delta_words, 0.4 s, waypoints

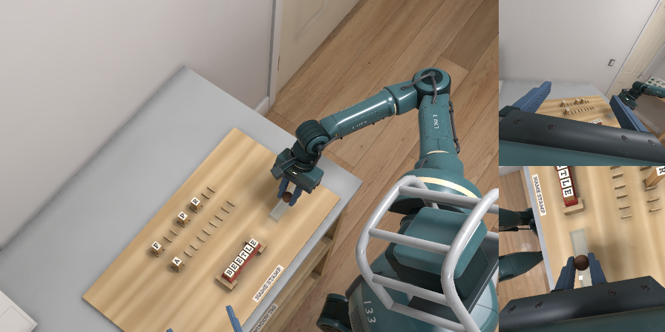R 113 1545 715, -22 93 -29, -80 0 61, 24. L -77 1313 337, -35 7 94, 93 -10 35, 110. Base. Camera 1628, 1 89 46, 100 -1 0

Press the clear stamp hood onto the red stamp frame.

R left 42 up 22 near 55 ccw 1 close 24 L right 0 B499500500
